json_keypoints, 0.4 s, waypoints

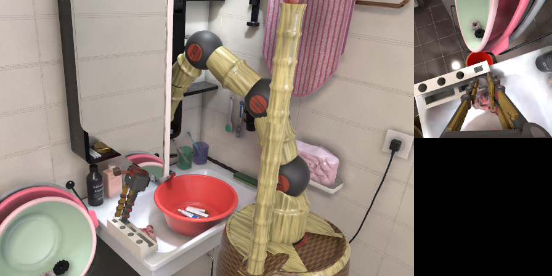R 545 216 152, 10 33 -94, 96 -28 0, 24. Camera -426 836 971, 63 -67 -40, -71 -70 6
{"arm": {"points": [532.9, 176.7, 264.8, 523.6, 222.0, 152.0, 565.7, 209.8, 152.1]}}

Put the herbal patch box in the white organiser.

{"arm": {"points": [532.5, 175.4, 268.5, 518.0, 222.3, 155.7, 570.5, 207.1, 155.9]}}
